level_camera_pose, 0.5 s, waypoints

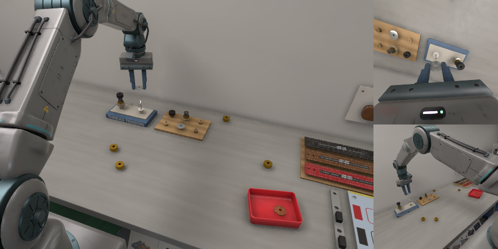R -165 468 890, 1 100 -1, -100 1 -5, 29. Base. Camera 1435, 2 58 81, 100 -3 0
R459617473501600499400501495029 B500500500

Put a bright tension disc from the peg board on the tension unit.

R459627472501600499400501495023
